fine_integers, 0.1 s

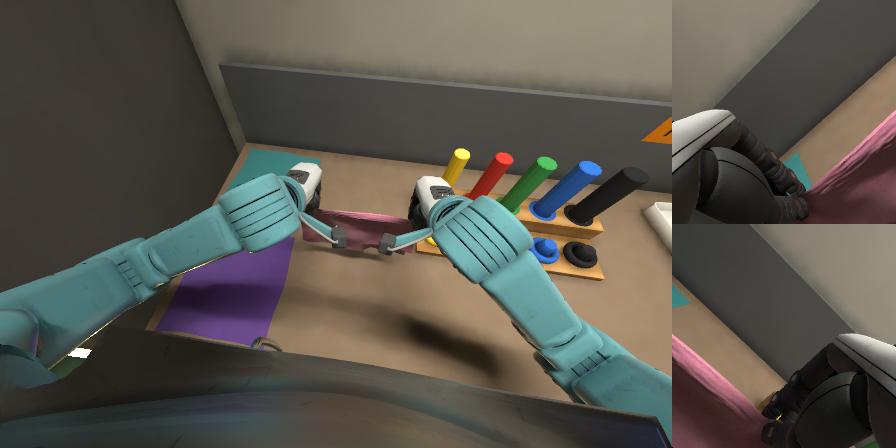R 406 -97 1015, 20 0 -98, 98 1 20, 0, tips 14 37 123, 21 49 125, 4 51 124. L 406 99 1014, 21 0 -98, -98 0 -21, 0, tips 15 -36 125, 21 -49 125, 5 -47 126. Base. Head 9 57. Camera 117 10 1412, 53 8 -84, 15 -99 0
40572,-9673,101460,21090,21213,2203,0,1380,3651,12349,2149,4933,12526,445,5121,12437,40615,9922,101450,-21144,21106,-2225,0,1544,-3623,12480,2083,-4945,12535,455,-4683,12570,0,0,0,1492,10008

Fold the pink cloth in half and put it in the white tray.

40569,-9684,101460,21089,21212,2200,0,1583,4260,12174,2029,4261,12240,448,5140,12391,40614,9932,101452,-21143,21106,-2224,47,1646,-4855,12094,2014,-4300,12309,476,-4305,12375,-3,-9,0,1465,10010
